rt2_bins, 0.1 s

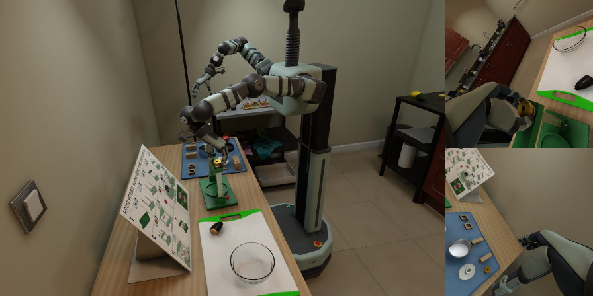R 465 -233 1157, 6 10 -99, 98 17 8, 81, tips 13 -10 103, 18 89 104, 3 90 105, -11 90 102. L 530 342 1050, 0 1 -100, 85 -52 0, 21, tips 13 -20 104, 20 -56 106, 5 -52 105, -8 -35 47. Base. Camera 696 1168 1529, -20 -87 -45, -96 25 -7

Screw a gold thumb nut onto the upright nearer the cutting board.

0 128 128 128 128 128 128 0 128 128 128 128 128 128 128 128 128 128 128 128 128 128 128 128 128 128 233 127 137 130 129 122 130 128 126 129 128 128 128 128 128 128
